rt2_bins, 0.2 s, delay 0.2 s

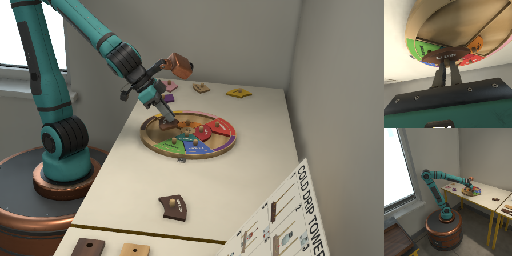R 509 -4 85, 59 26 -76, -41 91 -1, 13. Base. Camera 1132 -1115 687, -39 80 -45, 88 46 6

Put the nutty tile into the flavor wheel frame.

0 128 132 118 128 128 132 254 128 128 128
